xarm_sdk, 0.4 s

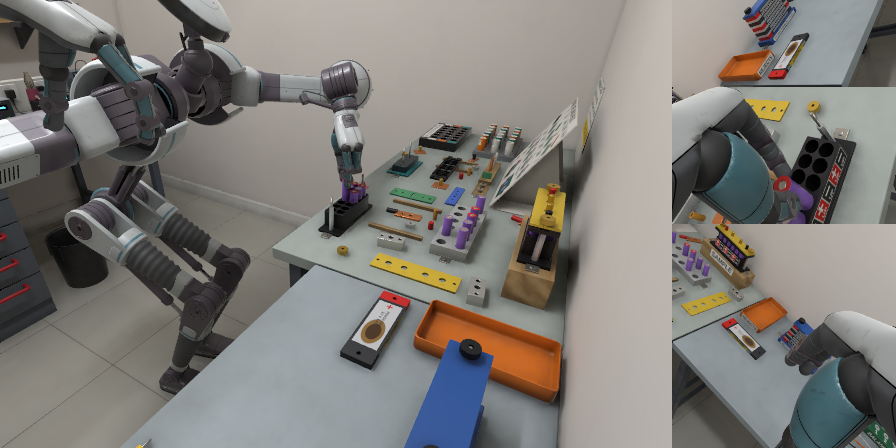R 341 -542 1161, 1 0 -100, 100 1 1, 119, tips 21 -14 152, 30 130 154, 6 130 155. L 582 -47 910, 2 0 -100, -50 86 -1, 5, tips 21 -40 153, 24 -75 155, 9 -56 78. Base. Camera 733 -971 1296, -16 86 -49, 98 20 2
right.set_servo_cartesian([340.7, -542.1, 1161.0, 179.6, -0.1, 90.5])
right.set_gripper_position(850)
right.move_thumb(21.3, -13.6, 151.9)
right.move_index(29.9, 129.6, 153.6)
right.move_middle(5.7, 130.3, 154.5)
left.set_servo_cartesian([581.8, -47.4, 909.9, -179.4, 0.9, -149.7])
left.set_gripper_position(37)
left.move_thumb(21.4, -40.0, 152.8)
left.move_index(23.7, -75.5, 155.0)
left.move_middle(9.1, -55.8, 78.3)
base.move(0.0, 0.0, 0.0)

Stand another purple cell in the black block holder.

right.set_servo_cartesian([340.5, -542.1, 1160.8, 179.6, -0.1, 90.6])
right.move_thumb(21.2, -13.5, 151.9)
right.move_index(30.0, 129.5, 153.6)
left.set_servo_cartesian([581.9, -47.5, 899.3, -178.9, 0.6, -149.7])
left.set_gripper_position(0)
left.move_thumb(22.7, -53.2, 149.8)
left.move_index(25.8, -62.1, 150.9)
left.move_middle(9.1, -55.8, 78.2)
base.move(0.1, 0.1, 0.0)
